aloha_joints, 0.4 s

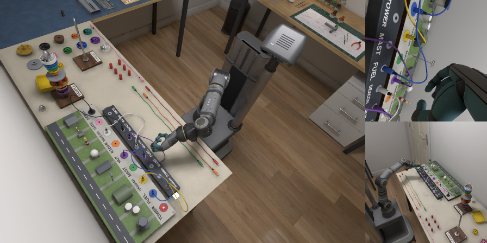R joints -24 4 6 86 -64 62 7, 527 74 140, 30 -81 -51, 94 34 1, 9, tips 14 24 90, 15 55 91, 5 37 62. Torso joints 231. Base. Camera 805 411 987, -43 -33 -84, -75 65 13
[-0.424, 0.073, 0.109, 1.495, -1.109, 1.086, 0.114, 0.11, 0.014, 0.024, 0.090, 0.015, 0.055, 0.091, 0.005, 0.037, 0.062, 0.231, 0.000, 0.000, 0.000]

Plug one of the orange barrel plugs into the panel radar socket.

[-0.340, -0.218, 0.019, 1.722, -0.972, 1.061, 0.049, 0.11, 0.014, 0.024, 0.090, 0.015, 0.055, 0.092, 0.005, 0.037, 0.063, 0.231, 0.000, 0.000, 0.000]
